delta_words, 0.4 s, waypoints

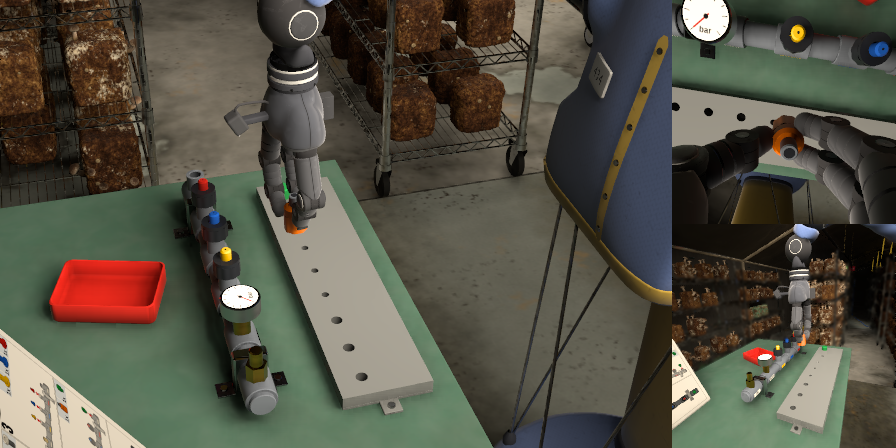R -46 719 1053, 0 100 0, -38 0 93, 15, tips 0 -19 175, 15 18 178, -15 19 177. Camera 862, 0 58 82, 100 -1 0

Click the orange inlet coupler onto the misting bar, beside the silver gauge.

R left 28 down 3 near 152 tipaway 0 close 15t500532483i500471486m500472487
